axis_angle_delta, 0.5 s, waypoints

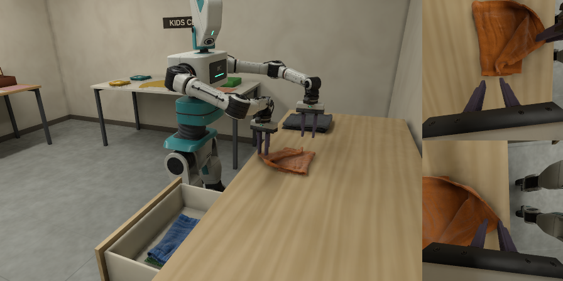R 374 22 824, 0 0 -100, -97 22 0, 28. L 574 135 906, 0 0 -100, -100 -1 0, 40. Base. Camera 740 -1341 1436, -41 84 -36, 91 42 -3

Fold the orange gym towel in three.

right position: 0.0 0.0 -0.7; rotation: 0.76 -0.13 0.63 0.1
left position: 0.0 0.0 0.0
base: 0.0 0.0 0.0
